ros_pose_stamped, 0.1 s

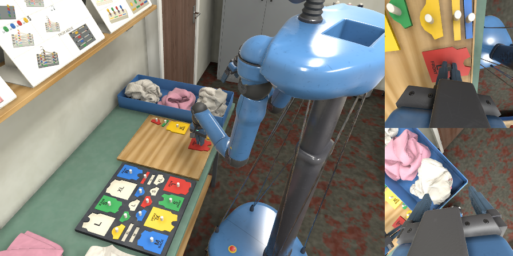R 517 -308 227, 41 -9 -91, -21 -98 0, 94. L 415 67 33, 2 -12 -99, -99 -11 0, 11. Base. Camera -355 1058 1105, 51 -60 -62, -75 -66 2
right_pose: {position: {x: 0.5170, y: -0.3083, z: 0.2272}, orientation: {x: 0.971, y: -0.102, z: 0.215, w: 0.022}}
right_gripper: {position: 0.0940}
left_pose: {position: {x: 0.4151, y: 0.0668, z: 0.0330}, orientation: {x: 0.744, y: -0.665, z: 0.047, w: 0.040}}
left_gripper: {position: 0.0111}
base: {forward: 0.0000, left: 0.0000, turn_left: 0.000}

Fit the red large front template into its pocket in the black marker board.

right_pose: {position: {x: 0.5172, y: -0.3082, z: 0.2272}, orientation: {x: 0.971, y: -0.102, z: 0.215, w: 0.022}}
left_pose: {position: {x: 0.4153, y: 0.0668, z: 0.0407}, orientation: {x: 0.744, y: -0.665, z: 0.047, w: 0.040}}
left_gripper: {position: 0.0002}
